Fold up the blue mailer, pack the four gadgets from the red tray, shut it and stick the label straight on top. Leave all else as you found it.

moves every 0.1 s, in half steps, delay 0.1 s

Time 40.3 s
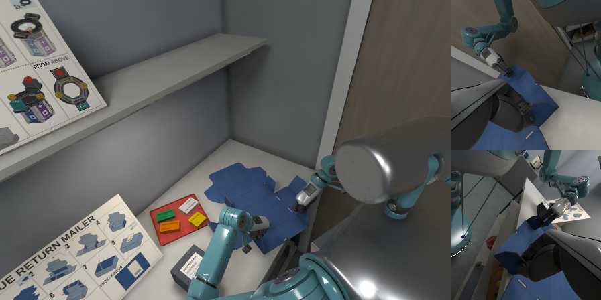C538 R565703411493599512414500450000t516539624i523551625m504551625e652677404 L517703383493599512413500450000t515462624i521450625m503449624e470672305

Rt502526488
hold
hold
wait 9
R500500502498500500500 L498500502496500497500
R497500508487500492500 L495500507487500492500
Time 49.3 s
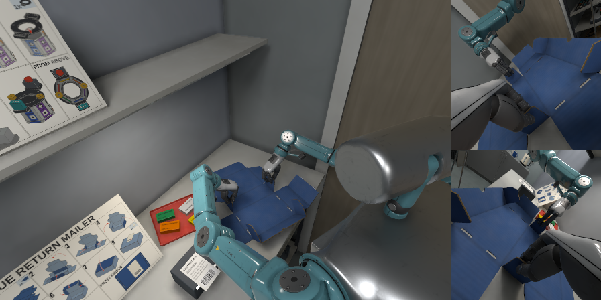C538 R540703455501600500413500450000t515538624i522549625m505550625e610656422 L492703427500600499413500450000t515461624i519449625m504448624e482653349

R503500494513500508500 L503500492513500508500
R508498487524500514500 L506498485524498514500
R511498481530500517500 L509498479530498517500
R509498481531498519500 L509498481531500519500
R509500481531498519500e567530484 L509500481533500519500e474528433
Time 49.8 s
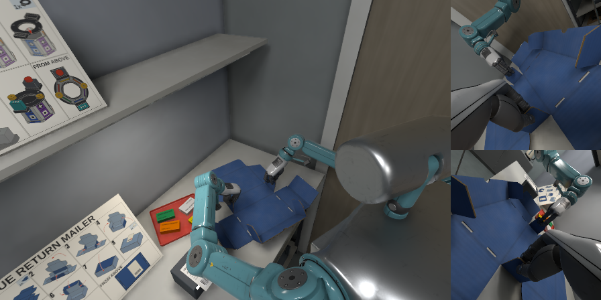C538 R541702452489597521413500450000t515538624i522549625m505550625e624665419 L493702424488597520414499450000t515461624i519449625m504448625e476662335

R511502481531500519500 L511500481533500519500
R511504479533500519500 L511502479532500517500
R511506481533500519500 L511504481532502517500
R511508481531498519500 L511506481533500519500
R513510480531498519500 L511508479533500519500
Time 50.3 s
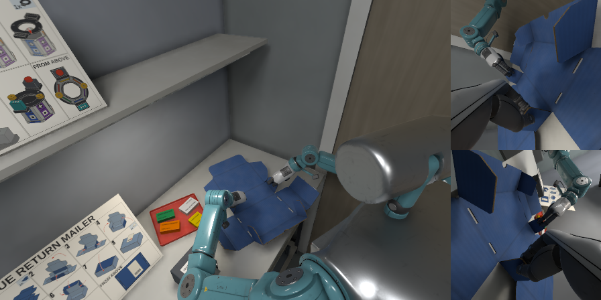C538 R543702448472583548413500450000t515537624i522549625m505550625e640672413 L495702420472584548414500449000t514461624i519449625m504448624e472669319

R515514478532500517500 L514512476531500519500
R516520474530500515500 L516518472528500518500
R519526470519500509500t505528487i497482491 L517524468518500513500
R521534469 L517532466504500503500
R518542472491500493500 L515540470489500494500
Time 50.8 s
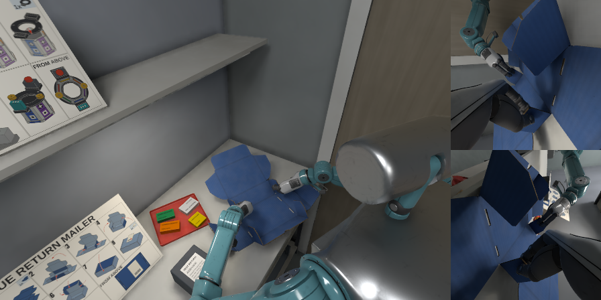C538 R547703441463567564414500450000t514537624i521549625m505550625e652677404 L499703414463567564414501450000t513461624i519449625m504449624e474675305

R515548478478500485500 L512548476476500488500m501506497
R512552488469500481500 L504550484468500485500
R507548497470500481500 L499546494468500483500
R502530502480500487500 L498530500479500489500
hold
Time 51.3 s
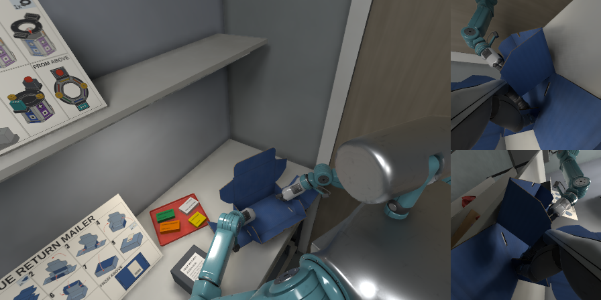C538 R550712437471582550414500450000t514538624i521549625m505550625e650676405 L502712409472582550413501450000t514461624i519449625m505449624e473674307

L498510500494500499500
hold
Rt507528488i497481491
Lt504482493i500514494m500504498
Lt501495499i500504499m500501500
Lt500501500i501499500m500499500
Lt501501500i502499500m500499500
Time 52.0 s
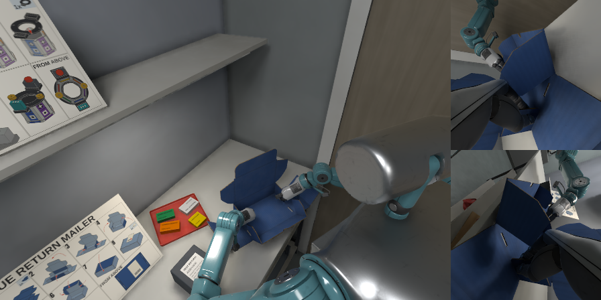C538 R549711437471582549414500450000t515538624i522549625m505550625e650676405 L502712409472582549413500450000t513462624i518448626m504448624e473674307

Lt501502500i501498500m500498500
Lt501502500i500498500m500498500
Lt501506500i500492499m500493500
L500502502t501512500i501485499m500487500
Lt501510501m500488501
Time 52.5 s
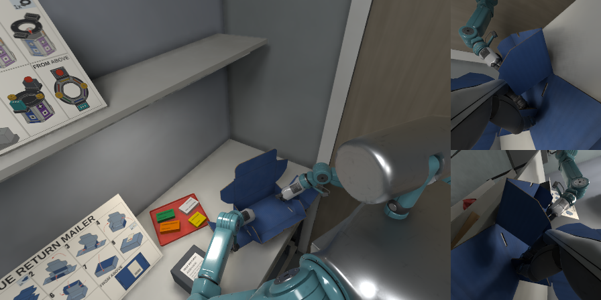C538 R549711437471582549414500450000t515538624i522549625m505550625e650676405 L502713409472583548413500450013t514468624i519441625m504440624e473674308

Lt501506500i502491500
hold
Lm500498500
L502498498t500501500
Rt508528487 L508492487498500498500
L514486474496500497500
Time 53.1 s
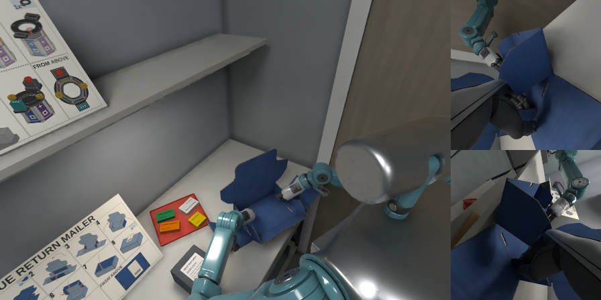C538 R549711437471582549414500450000t515538624i522549625m505550625e650676405 L502713408472583548413500450028t515474624i521432625m504432625e473674307

L519482467494500497500
L522478465494500497500
L522478463494500497500
L522478463494498497500
L522480463494500497500
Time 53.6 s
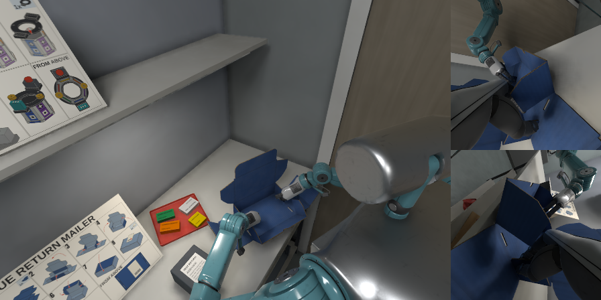C538 R549711437471582549414500449000t515538624i522549625m505550625e650676406 L507707399474586544414500450028t515475624i521432625m504431625e471673302

L522480465494500497500
L519480467494500497500
L518482472494500497500
L511490483
hold
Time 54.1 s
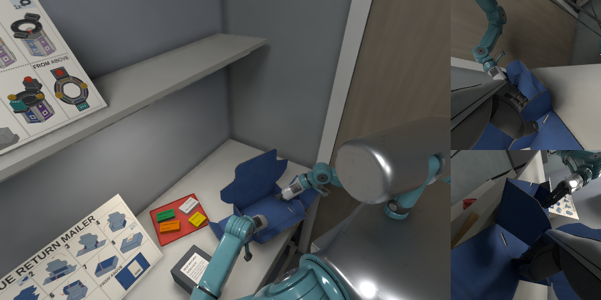C538 R549711437471582549414500449000t515538624i522549625m505550625e650676405 L513702390476588540414500450028t515475624i521432625m504431625e470672299

hold
hold
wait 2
L499502504
hold
hold
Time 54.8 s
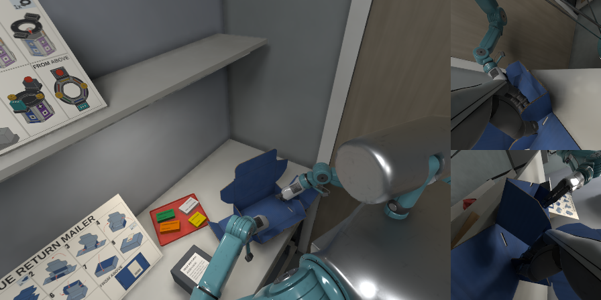C538 R549711437471582549414500449000t515538624i522549625m505550625e650676405 L513702390476589540414499450028t515475624i521432625m504431625e470672299

Li500499500
Rt509529487 Lt500495500i500503500m500505500
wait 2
L500500500t500496500i500504500m500505500
Lt500497500m500505500
Lt500497500i500504500m500505500
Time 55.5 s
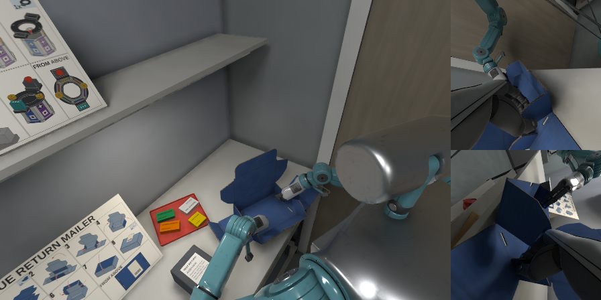C538 R549711437471582549414500449000t516538624i522549625m505550625e650676406 L513702390476589540414500450018t515469624i521436625m504438625e470672299

Lt500496500i500504500m500505500
Lt500496500i500504500m500505500
Lt500496500i500504500m500505500
Lt500496500i500504500m500505500
Lt500496500i500504500m500505500
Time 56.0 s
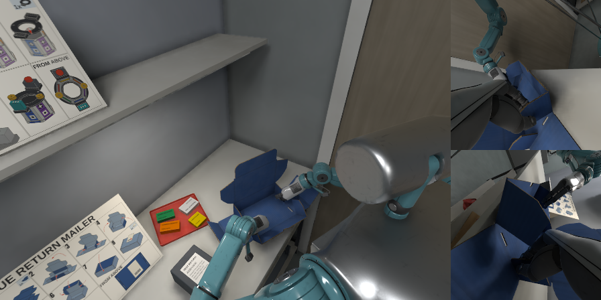C538 R549711437471582549414500449000t516538624i522549625m505550625e650676406 L513702390476589540414499450006t515464624i521441625m504445625e470672299

Lt500496500i500504500
Lt500501500i500504500m500500499
Li500504500m500500499
Lt500497499i500502500m500502499
Lt501486496i500505497m500505498
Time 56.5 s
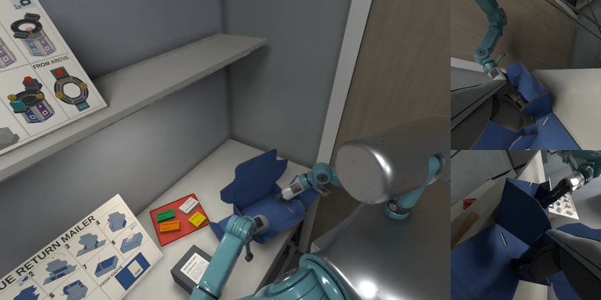C538 R549711437471582549414500449000t516538624i522549625m505550625e650676406 L513702390476589540414499450002t515464625i521447625m504447625e470672299

Lt502477491i499511494m500508496
Lt503472488i499515493m501510495
Lm501511495
hold
Li495513493
